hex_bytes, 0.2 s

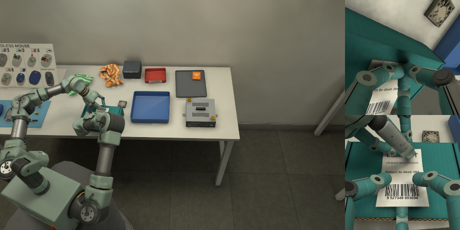R -451 1297 970, 7 64 76, 83 38 -40, 37, tips 0 -26 147, 21 12 147, -26 14 145. L -439 1318 1053, 50 86 -4, 50 -26 83, 0, tips 0 9 146, 4 -3 145, -8 -2 147. Base. Camera 1413, -1 80 60, 100 1 0

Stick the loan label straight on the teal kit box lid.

7E38147DA800800800B41800800800800800800800800800800800800800800800FFF8008008008107FA800800800800800800800
